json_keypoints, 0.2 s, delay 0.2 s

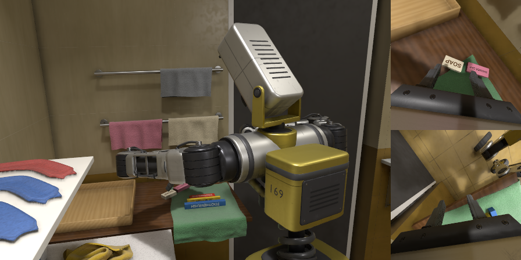R 423 -177 81, 0 1 -100, -84 54 1, 51. L 537 120 70, 61 22 -76, 45 -89 11, 68. Base. Camera -528 501 571, 89 -41 -23, -42 -91 -3
{"right": {"points": [423.3, -178.0, 201.5, 452.7, -196.7, 81.3, 392.9, -158.1, 81.7]}, "left": {"points": [463.5, 94.3, 161.5, 556.5, 81.2, 74.8, 517.2, 159.4, 65.5]}, "base": [0.0, 0.0, 0.000]}

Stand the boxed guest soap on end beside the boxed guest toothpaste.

{"right": {"points": [423.3, -177.9, 201.4, 452.7, -196.7, 81.2, 392.8, -158.1, 81.6]}, "left": {"points": [467.8, 101.5, 133.7, 570.1, 88.7, 57.0, 537.4, 174.7, 54.2]}, "base": [0.1, 0.0, 0.000]}
